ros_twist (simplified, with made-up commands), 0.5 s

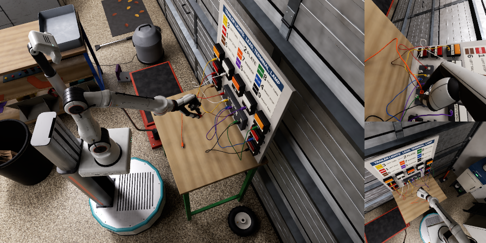R 619 160 255, 65 -26 -72, 38 93 1, 0, tips 22 54 176, 24 82 179, 9 64 88, -14 61 79, -31 59 72. Base. Camera 557 -707 1564, -2 53 -85, 100 -5 -5

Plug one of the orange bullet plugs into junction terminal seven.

twist: {linear: {x: 0.114, y: 0.002, z: -0.011}, angular: {x: -0.06, y: -0.19, z: 0.68}}
gripper: {position: 0.000}
thumb: {thumb_x: 0.002, thumb_y: 0.000, thumb_z: 0.001}
index: {index_x: 0.000, index_y: 0.000, index_z: 0.000}
middle: {middle_x: 0.000, middle_y: 0.000, middle_z: 0.000}
ring: {ring_x: 0.000, ring_y: 0.000, ring_z: 0.000}
little: {little_x: 0.000, little_y: 0.000, little_z: 0.000}
cmd_vel: {linear: {x: 0.000, y: 0.000}, angular: {z: 0.000}}
